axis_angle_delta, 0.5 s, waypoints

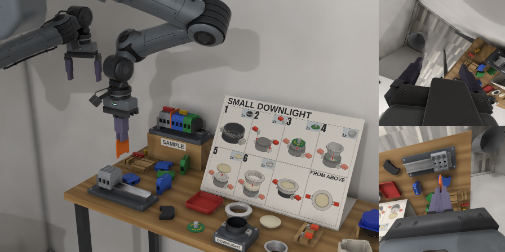R 199 -278 167, 0 0 -100, 35 94 0, 3. L 460 -54 268, 0 0 -100, 0 -100 0, 94. Base. Camera -1054 -744 707, 91 19 -36, 20 -98 0

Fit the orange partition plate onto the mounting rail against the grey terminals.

right position: -6.4 -0.6 -5.3; rotation: -0.25 0.40 0.88 0.3; gripper: 0.0
left rotation: 0.64 -0.71 0.30 0.1
base: 0.0 0.0 0.0
